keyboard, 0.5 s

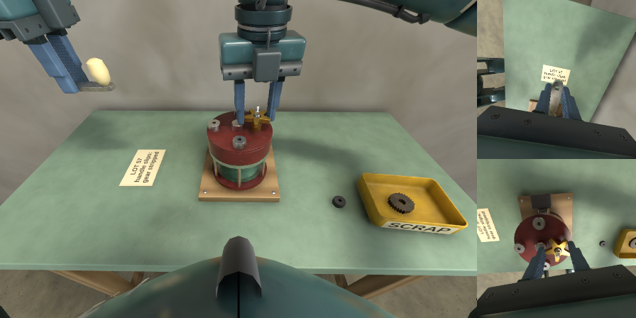R 30 190 295, 0 100 0, 99 0 15, 44. L -274 141 318, 0 100 0, 3 0 100, 21. Base. Head 0 46. Camera 358, 0 72 70, 100 0 0

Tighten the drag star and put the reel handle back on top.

R> d2 r1 w3 e64 x10 L> x21
